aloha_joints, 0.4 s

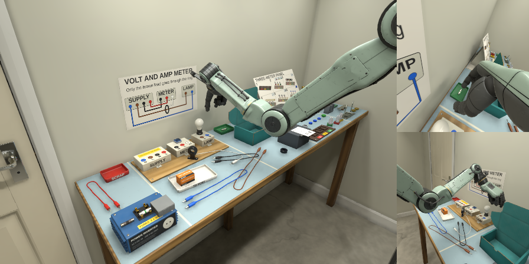R joints -3 36 82 -40 -95 86, 774 -100 180, 36 -3 -93, 3 -100 4, 27, tips 20 24 149, 20 88 150, 8 52 90, -13 48 80. Torso joints 699. Base. Camera 7 727 572, 66 -62 -43, -69 -72 -2
[-0.049, 0.628, 1.424, -0.699, -1.659, 1.503, 0.24, 0.020, 0.024, 0.149, 0.020, 0.088, 0.150, 0.008, 0.052, 0.090, -0.013, 0.048, 0.080, 0.699, 0.000, 0.000, 0.000]

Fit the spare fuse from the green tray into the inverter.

[0.047, 0.715, 1.180, -0.668, -1.619, 1.574, 0.24, 0.020, 0.024, 0.149, 0.020, 0.089, 0.150, 0.007, 0.052, 0.089, -0.014, 0.048, 0.080, 0.699, 0.000, 0.000, 0.000]
